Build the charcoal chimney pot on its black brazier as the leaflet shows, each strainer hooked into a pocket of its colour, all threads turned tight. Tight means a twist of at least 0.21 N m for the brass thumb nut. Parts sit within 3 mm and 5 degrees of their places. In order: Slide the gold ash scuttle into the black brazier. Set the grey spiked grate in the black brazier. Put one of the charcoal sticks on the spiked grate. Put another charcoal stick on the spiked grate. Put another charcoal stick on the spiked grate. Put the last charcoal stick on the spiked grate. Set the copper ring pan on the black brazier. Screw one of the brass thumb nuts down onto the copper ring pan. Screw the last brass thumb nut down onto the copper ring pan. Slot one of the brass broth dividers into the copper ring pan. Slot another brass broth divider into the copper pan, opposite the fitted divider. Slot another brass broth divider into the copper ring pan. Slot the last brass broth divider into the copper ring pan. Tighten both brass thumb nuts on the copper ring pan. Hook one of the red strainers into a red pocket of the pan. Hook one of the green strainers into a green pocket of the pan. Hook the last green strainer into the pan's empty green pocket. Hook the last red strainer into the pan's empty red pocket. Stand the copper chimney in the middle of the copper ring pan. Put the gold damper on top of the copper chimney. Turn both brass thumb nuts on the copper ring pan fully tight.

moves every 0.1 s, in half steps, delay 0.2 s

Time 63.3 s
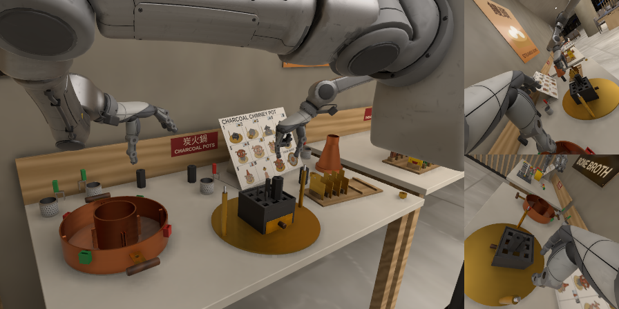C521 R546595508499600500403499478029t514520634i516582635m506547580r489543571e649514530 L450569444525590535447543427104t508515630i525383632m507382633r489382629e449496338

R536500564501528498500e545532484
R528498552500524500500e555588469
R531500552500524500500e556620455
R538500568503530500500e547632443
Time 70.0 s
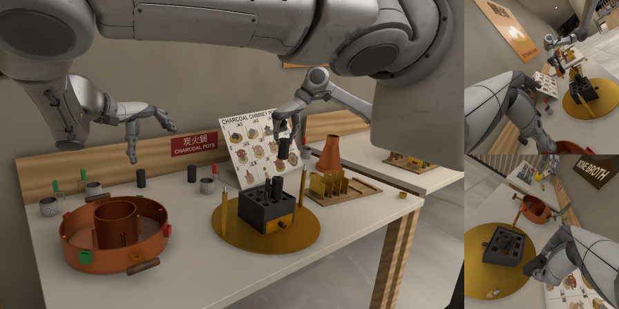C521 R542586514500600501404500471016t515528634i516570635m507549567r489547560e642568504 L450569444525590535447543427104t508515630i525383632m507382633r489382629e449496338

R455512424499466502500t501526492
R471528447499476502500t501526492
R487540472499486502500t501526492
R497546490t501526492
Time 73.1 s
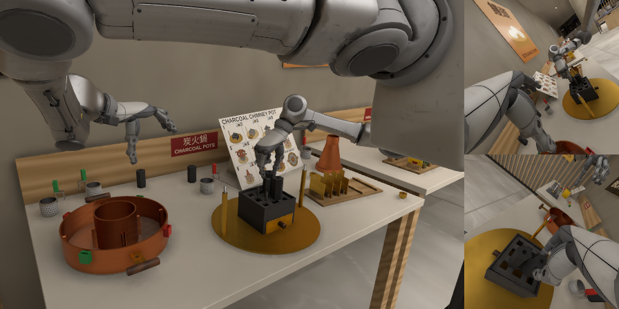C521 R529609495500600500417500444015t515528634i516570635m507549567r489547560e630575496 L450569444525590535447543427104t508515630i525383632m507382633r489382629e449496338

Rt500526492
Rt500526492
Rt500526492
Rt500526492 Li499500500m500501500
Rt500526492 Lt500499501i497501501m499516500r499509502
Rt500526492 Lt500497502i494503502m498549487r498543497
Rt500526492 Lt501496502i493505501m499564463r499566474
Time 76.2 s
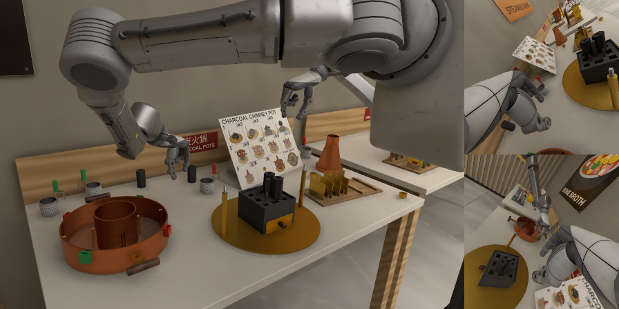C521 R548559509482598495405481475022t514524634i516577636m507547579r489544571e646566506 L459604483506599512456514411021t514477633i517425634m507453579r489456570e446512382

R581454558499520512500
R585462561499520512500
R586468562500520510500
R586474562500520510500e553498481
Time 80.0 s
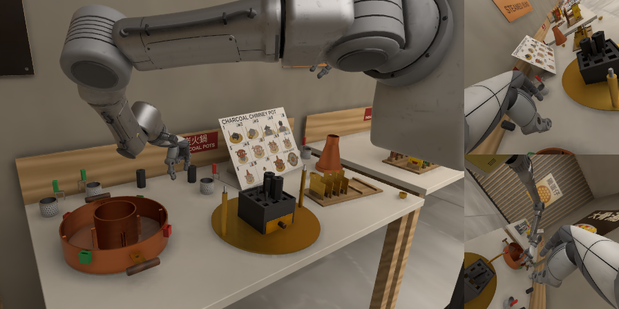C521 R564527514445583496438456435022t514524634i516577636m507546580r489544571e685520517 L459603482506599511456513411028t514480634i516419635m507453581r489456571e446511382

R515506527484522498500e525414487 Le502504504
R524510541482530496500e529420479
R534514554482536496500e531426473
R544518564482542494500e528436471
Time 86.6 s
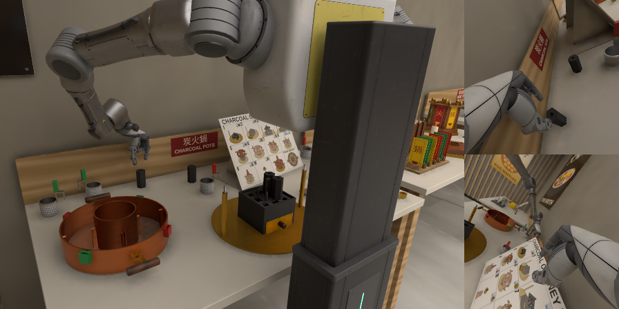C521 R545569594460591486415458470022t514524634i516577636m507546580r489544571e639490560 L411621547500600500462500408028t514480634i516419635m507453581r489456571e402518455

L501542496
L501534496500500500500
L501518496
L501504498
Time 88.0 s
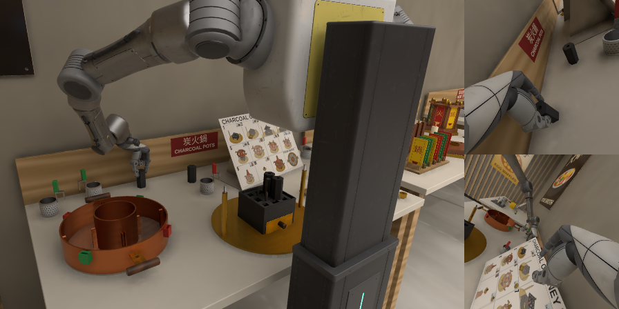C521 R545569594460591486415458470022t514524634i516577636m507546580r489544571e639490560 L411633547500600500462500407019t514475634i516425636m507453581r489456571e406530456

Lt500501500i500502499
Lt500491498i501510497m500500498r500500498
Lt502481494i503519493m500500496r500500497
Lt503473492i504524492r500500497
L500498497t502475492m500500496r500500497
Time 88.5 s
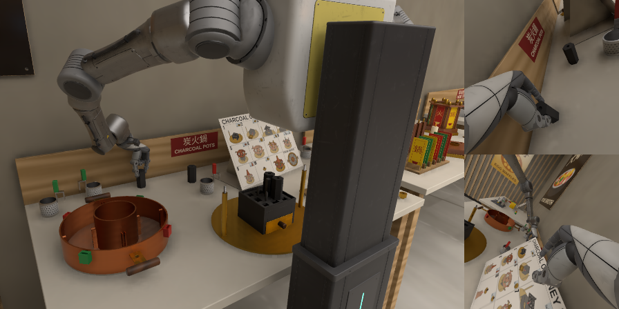C521 R545569594460591486415458470022t514524634i516577636m507546580r489544571e639490560 L411633547500600500462500407017t514474634i516428636m507453581r489456571e406530456

Lt502475493i503524492m500500497r500500497
L500492497t502475492m500500497r500500497
L501474496500504500500t502476492m500500497r500500497
L505448494500510500500t502475492m500500497r500499497
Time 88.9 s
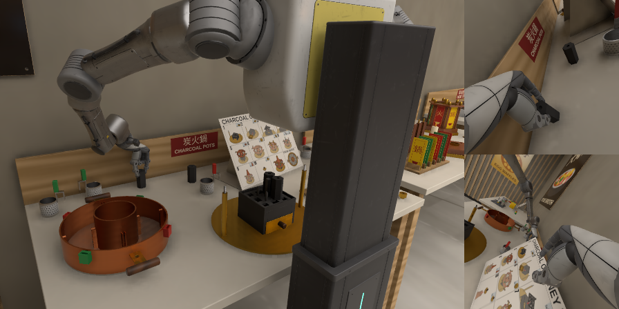C521 R545569594460591486415458470022t514524634i516577636m507546580r489544571e639490560 L411633547500600500462500407014t515472634i518430635m507453576r489456567e406530456

L516420489500520500500t502475492m500500497r500499497
L525402484500528500500t502476492m500500497r500499497
L537396475500534500500t502476492m500500497
L551400467498536499500t502476492m500499497r500499498
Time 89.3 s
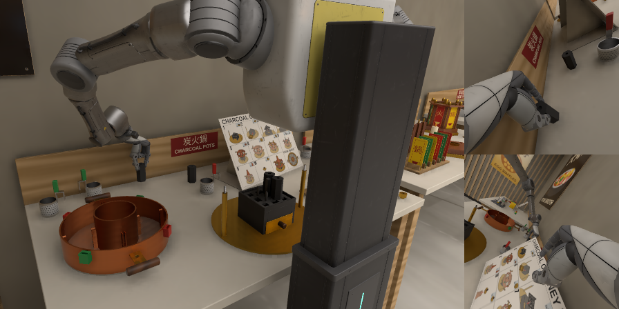C521 R545569594460591486415458470022t514524634i516577636m507546580r489544571e639490560 L412623546500600500455500411014t515472634i516430635m507453572r489455563e403522455

L563412458498536499500t502476492
L571420454498536499500t502476492m500499499r500499499
L579430450498536499500t502476493
L587440446497536498500t501476493
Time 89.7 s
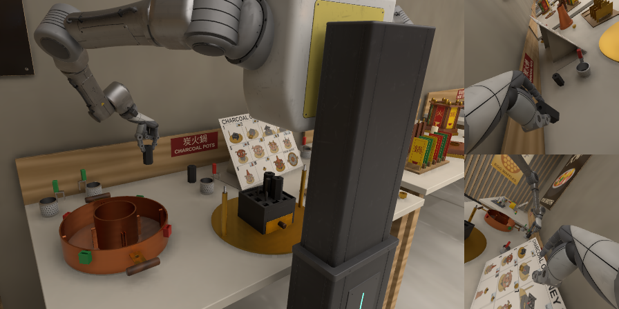C521 R545569594460591486415458470022t514524634i516577636m507546580r489544571e639490560 L422603540499600500435500424014t515472634i516430635m507452568r489454561e398504452

L591452444498536496500t501476492
L595462443500536497500t501476492
L598472439498534499500t501476492
L599482438498534499500t501476492
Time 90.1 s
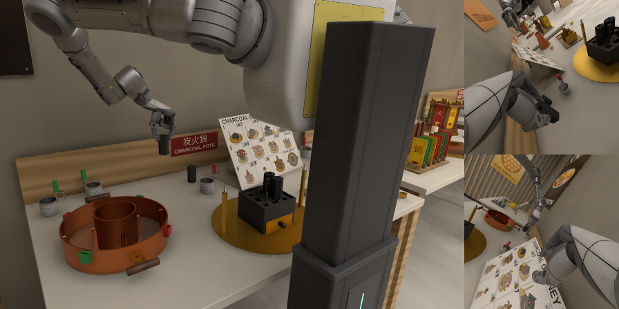C521 R545569594460591486415458470022t514524634i516577636m507546580r489544571e639490560 L440590530499600500418500443015t515472634i516430635m507452568r489454560e398492450

L601490439498536499500t501476492
L602494437498536499500t501476493
L601498439498536499500t501476493
L601498439498536499500t501476493
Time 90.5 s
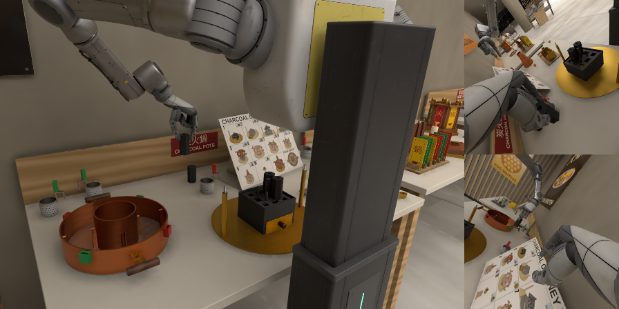C521 R545569594460591486415458470022t514524634i516577636m507546580r489544571e639490560 L458586519499600501407500462015t515472633i516430635m507452568r489454560e399486453

L602498437498536499500t501476492
L601498439498534499500t501476492
L599500438498534499500t501475492
L599498438498534499500t501476492
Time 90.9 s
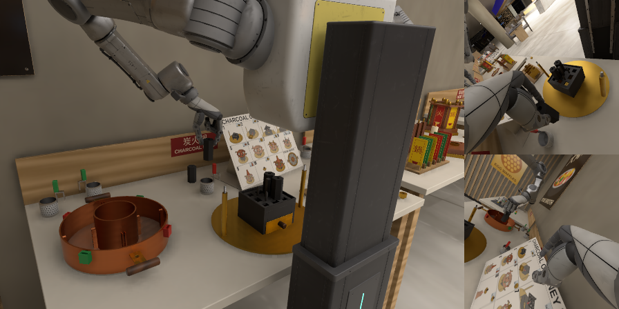C521 R545569594460591486415458470022t514524634i516577636m507546580r489544571e639490560 L480586507499600500401499488015t515472634i516430635m507452568r489454560e405484463

L599496438498536499500t501476492
L598498439498536499500t501476492
L598500439501534498500t501476492
L595504440501532498500t501476493
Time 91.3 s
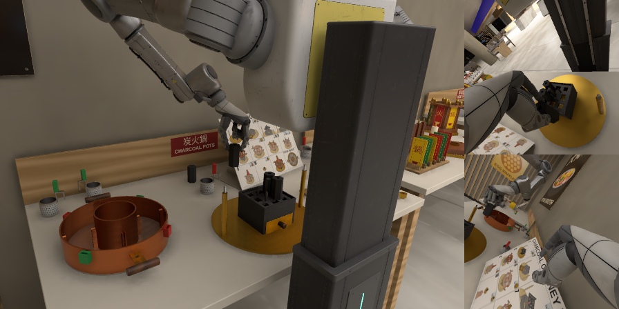C521 R545569594460591486415458470022t514524634i516577636m507546580r489544571e639490560 L504586493499600500401499517015t515472634i516430635m507452568r489454560e417482480

L575518452500526497500t501476493
L551532467498520499500t501476493
L525544481t501476492
L506546492t501475492
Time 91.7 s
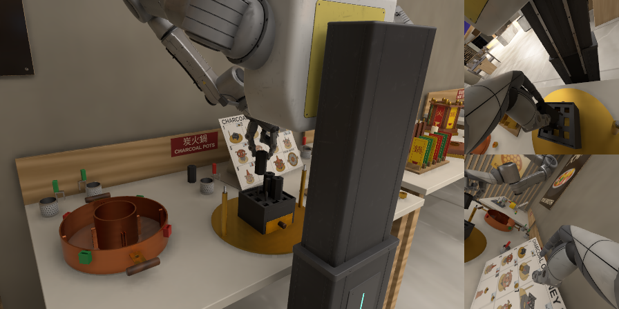C521 R546569594460591486415458470022t514524634i516577636m507546580r489544571e639490560 L523588482499600500408499539015t515472634i516430635m507452568r489454560e437482497

L498538496501500498500t501476492
L498526496t500476492
L500514497t500476492
L501506498t500476492
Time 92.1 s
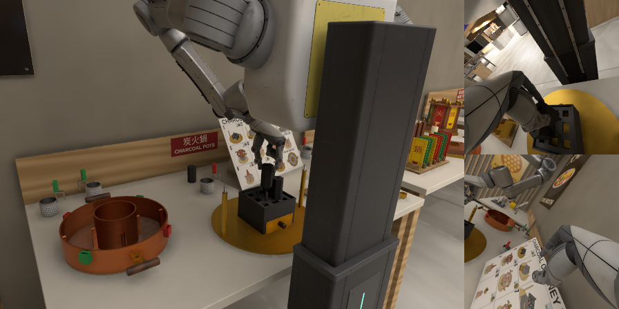C521 R545569594460591486415458470022t514524634i516577636m507546580r489544571e639490560 L526597480500600499410500543015t515472634i516430635m507452568r489454560e442490501

Lt500476492
Lt500476493
Lt500476493
Lt500476493
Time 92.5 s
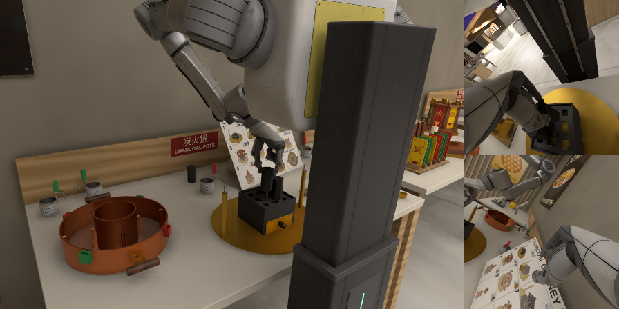C521 R545569594460591486415458470022t514524634i516577636m507546580r489544571e639490560 L526600480500600500410500543015t515472634i516430635m507452568r489454560e442492501

Lt500476492
Lt500475492
L501502496t500475492
L502504494t500476492
L502508494t500476492
L501508496t500476492
L501510496t500476492
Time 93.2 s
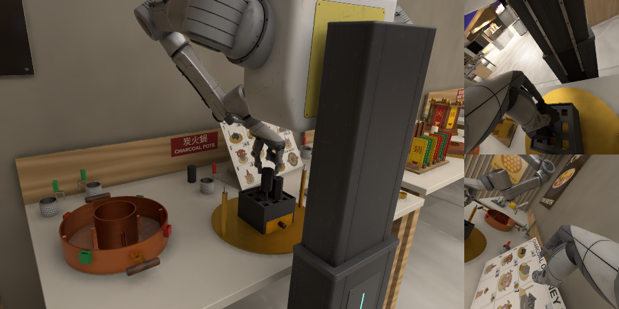C521 R545569594460591486415458470022t514524634i516577636m507546580r489544571e639490560 L527600479500600500410500543015t515472634i516430635m507452568r489454560e443493501

L499510494t500476492
L499510494t500476492
L500508497t500476493
L500508497t500476493
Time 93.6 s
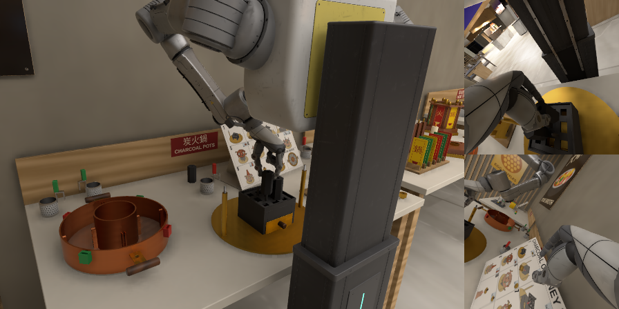C521 R545569594460591486415458470022t514524634i516577636m507546580r489544571e639490560 L527602479500600500410500543015t515472633i516430635m507452568r489454560e443495501

L500508497t500476493
L500510497501500498500t500476492
L500510497t500475492
L500510497t499475492
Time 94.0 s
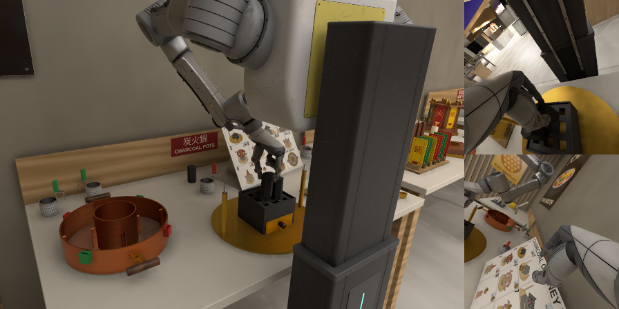C521 R545569594460591486415458470022t514524634i516577636m507546580r489544571e639490560 L527604479500600500410500543015t515472634i516430635m507452568r489454560e443497502

L500508497t499476492
L500508497t499476492
L500510497t499476492
L500510497t499476492
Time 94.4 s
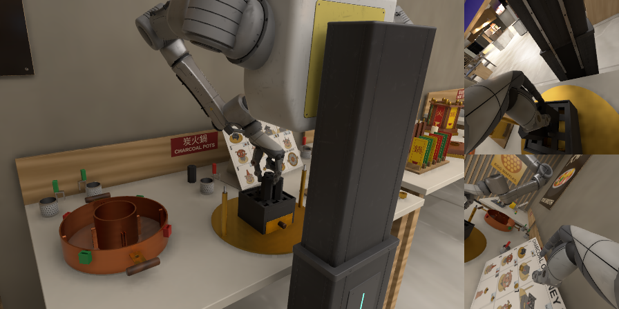C521 R545569594460591486415458470022t514524634i516577636m507546580r489544571e639490560 L527607479501600500410501543015t515472634i516430635m507452568r489454560e443499501

L500508497t499476492i504524491
L501506496t499476492
Lt499476492
L500500497t499476492
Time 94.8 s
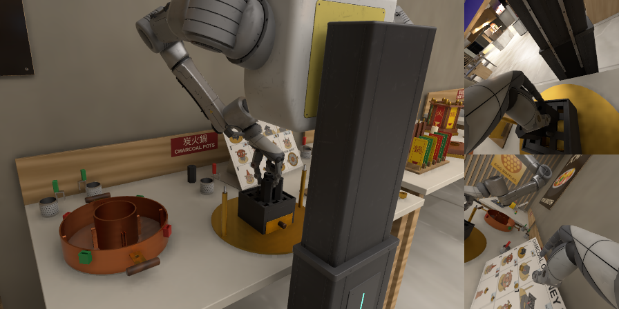C521 R545569594460591486415458470022t514524634i516577636m507546580r489544571e639490560 L527609479501600500410501543015t515472633i516430635m507452568r489454560e443501501

Lt499475492
Lt499475492
Lt499487497i502512497
Lt500501500i500501500
Li500499500
hold
Lt500500499i500499500
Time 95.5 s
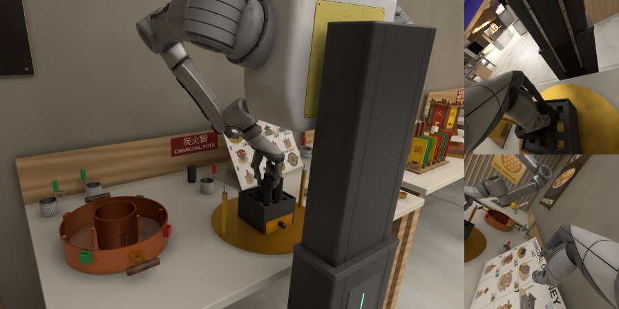C521 R545569594460591486415458470022t514524634i516577636m507546580r489544571e639490560 L527610479501600500410501543017t515473634i516429635m507452568r489454560e443502501

Lt500501500
Lt499505500i500495500m500500501r500500501
Lt498508501i500490500m500501506r500502505
Lt499506501r500503507
Lt499502501i500495500m500500506r500503507
Lm500500506r500501506
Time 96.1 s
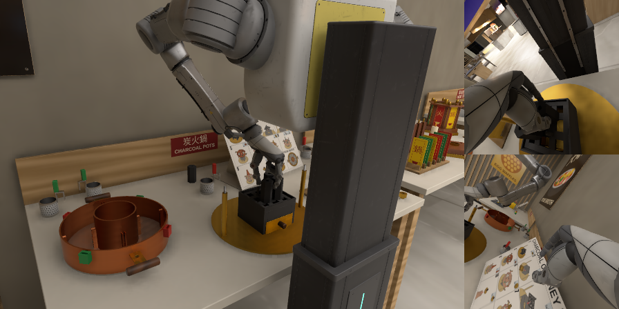C521 R545569594460591486415458470022t514524634i516577636m507546580r489544571e639490560 L527610479501600500410501543024t514478634i516423636m507452569r489454562e443502501

Lt500499500m500500506r500500504
hold
hold
L500486497r500500501
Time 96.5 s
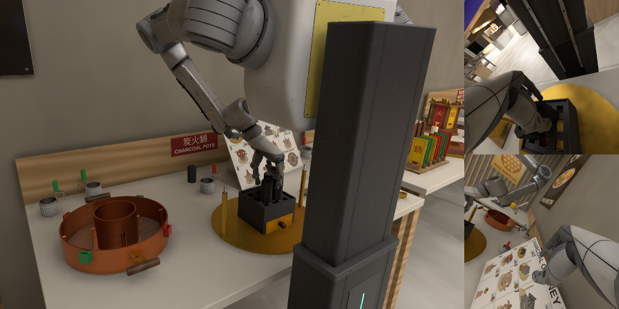C521 R545569594460591486415458470022t514524634i516577636m507546580r489544571e639490560 L527610479501600500410501543029t513480634i516418636m507453578r489457570e443502501

L500464497
L490446510500494500500e473460486
L474438530500484500500e448456469
L454446553500476500500e426468452
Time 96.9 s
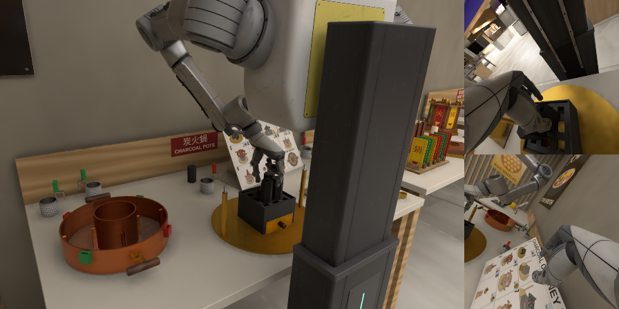C521 R545569594460591486415458470022t514524634i516577636m507546580r489544571e639490560 L527608479501600500410501543028t514480634i516418636m507453580r489457571e443499501

L439464569500472500500e417484443
L430482580500470500500
L430494583500470500500
L432498584500470500500
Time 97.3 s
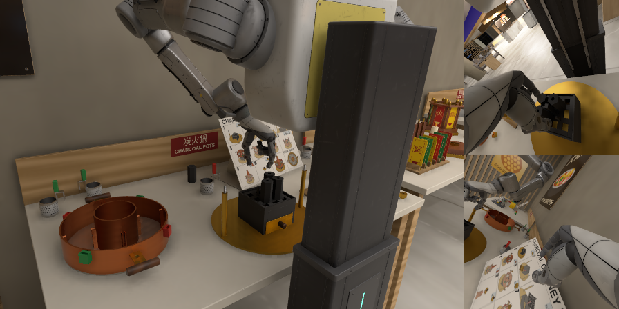C521 R546569594460591486415458470022t514524634i516577636m507546580r489544571e639490560 L520596488500600500405500531028t514480634i516418636m507453580r489457571e430491493

L432500584500470500500
L433500582502470501500
L430500583502470501500
L430498583502470501500
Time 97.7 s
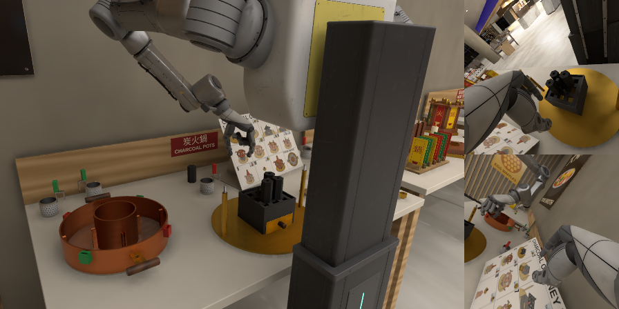C521 R545569594460591486415458470022t514524634i516577636m507546580r489544571e639490560 L504595508501600499400501507028t514480634i516418636m507453580r489457571e418493482

L430498583502472501500
L432500584502470501500
L432500584502470501500
L430500583502470501500
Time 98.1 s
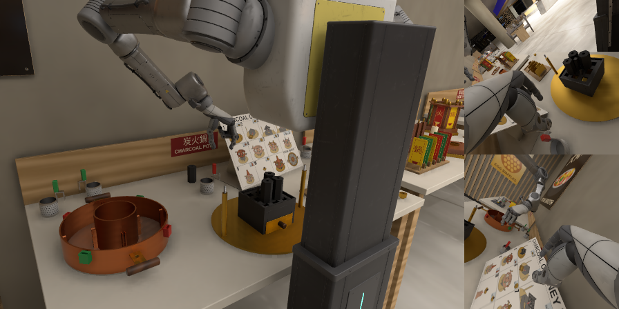C521 R545569594460591486415458470022t514524634i516577636m507546580r489544571e639490560 L491595524500600499401500488028t514480634i516418636m507453580r489457571e413495477

L432504581502470501500
L433514580502470501500
L434528578502470501500
L441546573502470501500
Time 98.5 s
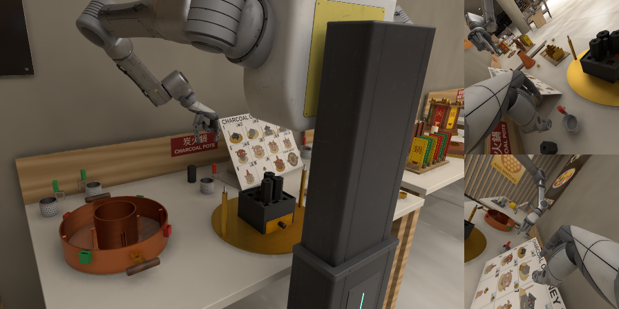C521 R545569594460591486415458470022t514524634i516577636m507546580r489544571e639489560 L474596545501600499407500464028t514480634i516418636m507453580r489457571e413499477

L448562563503470502500
L464572546503474502500
L480570525502480501500
L494556508502488501500
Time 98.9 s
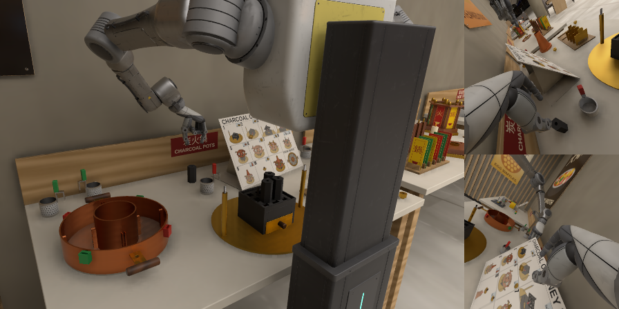C521 R545569594460591486415458470022t514524634i516577636m507546580r489544571e639489560 L462603559501600499415500447028t514480634i516418636m507453580r489457571e416509480

L498536499
L502518497
L502508497
L501502496
